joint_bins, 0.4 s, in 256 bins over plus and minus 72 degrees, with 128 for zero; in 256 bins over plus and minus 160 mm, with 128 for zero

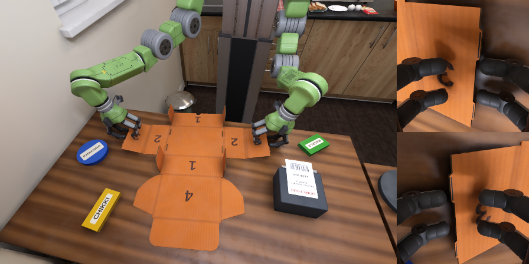R joints 18 27 43 25 145 132 10, 590 -305 14, -8 26 -96, -26 92 28, 29, tips 18 -23 131, 18 23 131, -18 23 131, -18 -23 131. L joints 11 -18 51 82 136 150 40, 456 201 13, 8 -27 -96, -27 92 -28, 30, tips 18 23 131, 18 -23 131, -18 -23 131, -18 23 130. Torso joints 689. Base. Camera 945 148 597, -59 -26 -76, -35 93 -4

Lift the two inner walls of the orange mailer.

127 126 127 130 129 127 129 51 128 131 128 128 126 128 128 126 128 128 130 128 128 130 124 129 131 124 130 52 128 125 128 128 130 128 128 130 128 128 127 129 128 128 128 128
